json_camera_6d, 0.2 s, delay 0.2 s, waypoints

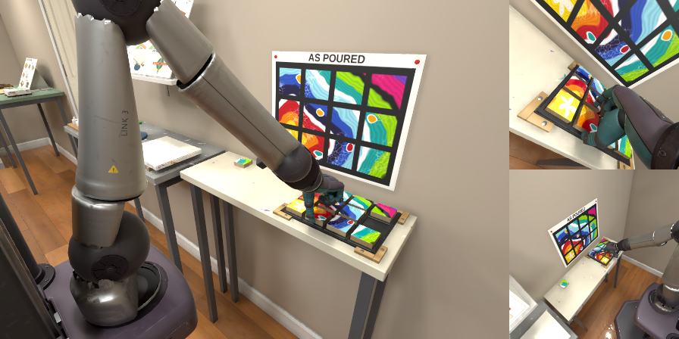R 167 103 690, 17 85 50, 65 -48 59, 37, tips 15 11 124, 15 82 125, 6 44 74, -10 41 66, -21 39 59. Base. Camera 437, -2 -89 -45
{"arm": {"position": [0.167, 0.103, 0.690], "rotation": [-0.738, -0.227, 0.635, 0.653, -0.477, 0.588], "gripper": 0.037, "thumb": [0.015, 0.011, 0.124], "index": [0.015, 0.082, 0.125], "middle": [0.006, 0.044, 0.074], "ring": [-0.010, 0.041, 0.066], "little": [-0.021, 0.039, 0.059]}, "base": [0.000, 0.000, 0.000]}

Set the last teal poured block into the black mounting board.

{"arm": {"position": [0.168, 0.102, 0.691], "rotation": [-0.738, -0.229, 0.635, 0.654, -0.473, 0.590], "gripper": 0.037, "thumb": [0.015, 0.011, 0.124], "index": [0.015, 0.082, 0.125], "middle": [0.007, 0.044, 0.073], "ring": [-0.010, 0.040, 0.066], "little": [-0.021, 0.039, 0.059]}, "base": [0.000, -0.001, 0.000]}
